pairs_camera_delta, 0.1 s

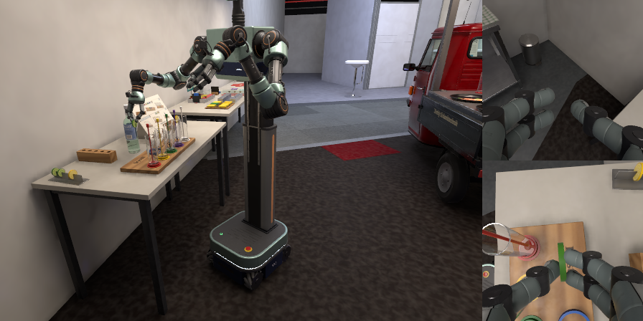R -563 -217 1536, -7 100 -3, -97 -6 23, 2, tips 0 -10 146, 12 9 147, -12 9 147. L -167 -259 993, -61 77 -16, -57 -30 76, 16, tips 0 17 145, 12 -16 147, -12 -16 147. Base. Camera 1430, -2 -93 -38

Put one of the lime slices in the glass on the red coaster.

R: position x=+32 y=-8 z=-2 rotation rx=+0.0 ry=-0.4 rz=-0.2 grip=-2 thumb thumb_x=+0 thumb_y=+6 thumb_z=-3 index index_x=+0 index_y=-5 index_z=-2 middle middle_x=+0 middle_y=-4 middle_z=-2 | L: position x=+1 y=-1 z=+1 grip=-1 thumb thumb_x=+0 thumb_y=-1 thumb_z=+0 index index_x=+0 index_y=+0 index_z=+0 middle middle_x=+0 middle_y=+1 middle_z=+0
